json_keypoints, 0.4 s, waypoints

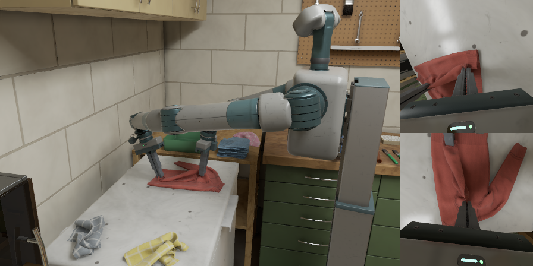R 501 -3 48, 13 0 -99, 1 -100 0, 3. L 678 69 33, -37 0 -93, 93 7 -37, 4. Base. Camera -35 1243 665, 38 -87 -30, -91 -40 1
{"right": {"points": [484.7, -3.5, 166.8, 500.7, 8.2, 47.9, 500.9, -14.5, 47.9]}, "left": {"points": [722.7, 69.0, 144.1, 688.8, 69.6, 28.4, 666.9, 68.0, 37.3]}, "base": [0.0, 0.0, 0.000]}

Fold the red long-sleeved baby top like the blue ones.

{"right": {"points": [481.0, 29.1, 201.4, 497.2, 41.4, 82.5, 497.3, 17.2, 82.5]}, "left": {"points": [722.8, 68.9, 144.1, 689.5, 69.6, 28.1, 666.3, 67.9, 37.5]}, "base": [0.0, -0.1, 0.000]}
